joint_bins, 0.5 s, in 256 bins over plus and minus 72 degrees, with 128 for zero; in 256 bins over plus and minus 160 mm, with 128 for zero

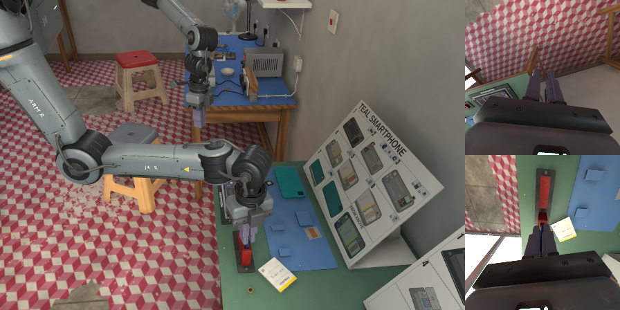R joints 14 7 17 83 18 -99 47, 485 -432 103, 1 0 -100, 99 13 1, 7. L joints 74 18 -102 85 -72 -13 119, 455 70 132, -1 0 -100, 62 79 -1, 15. Torso joints 583. Base. Camera 303 -944 721, 21 79 -58, 97 -24 3

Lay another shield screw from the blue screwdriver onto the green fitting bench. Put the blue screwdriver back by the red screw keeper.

128 127 129 126 128 130 128 18 128 128 128 128 128 128 128 40 128 128 128 128
